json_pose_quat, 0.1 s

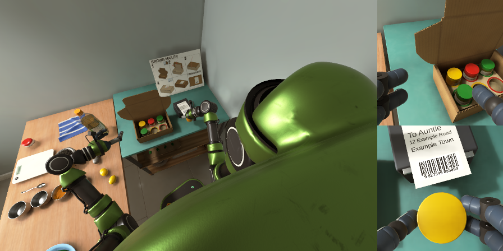R 500 -343 908, 48 -14 -87, -28 -96 0, 39, tips 0 -28 145, 12 28 146, -12 28 146. L 564 107 1052, 68 -53 -50, -62 -79 0, 66, tips 0 42 145, 12 -41 146, -12 -41 146. Base. Camera 87 -40 1654, 41 -29 -87, -58 -81 0
{"right": {"position": [0.500, -0.343, 0.908], "rotation": [0.038, 0.957, -0.137, 0.254], "gripper": 0.039, "thumb": [0.000, -0.028, 0.145], "index": [0.012, 0.028, 0.146], "middle": [-0.012, 0.028, 0.146]}, "left": {"position": [0.564, 0.107, 1.052], "rotation": [0.163, 0.819, -0.283, 0.471], "gripper": 0.066, "thumb": [0.000, 0.042, 0.145], "index": [0.012, -0.041, 0.146], "middle": [-0.012, -0.041, 0.146]}, "base": [0.000, 0.000, 0.000]}

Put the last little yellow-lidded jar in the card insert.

{"right": {"position": [0.513, -0.284, 0.933], "rotation": [0.024, 0.963, -0.086, 0.256], "gripper": 0.024, "thumb": [0.000, -0.016, 0.142], "index": [0.012, 0.019, 0.144], "middle": [-0.012, 0.019, 0.144]}, "left": {"position": [0.564, 0.108, 1.052], "thumb": [0.000, 0.041, 0.145]}}
